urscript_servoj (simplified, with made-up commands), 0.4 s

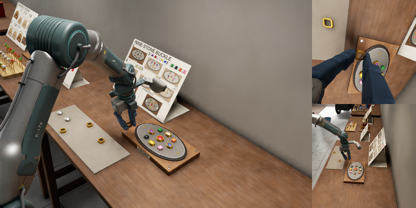R joints -14 35 95 -9 39 126, 643 130 94, 20 -5 -98, 94 -26 20, 23. Torso joints 158. Base. Camera -77 -452 785, 71 46 -54, 58 -81 7
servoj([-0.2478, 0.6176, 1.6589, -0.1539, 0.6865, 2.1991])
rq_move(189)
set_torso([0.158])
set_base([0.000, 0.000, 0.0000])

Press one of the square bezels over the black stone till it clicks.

servoj([-0.1227, 0.6811, 1.6104, -0.1224, 0.6555, 2.0158])
rq_move(220)
set_base([0.000, 0.000, -0.0001])
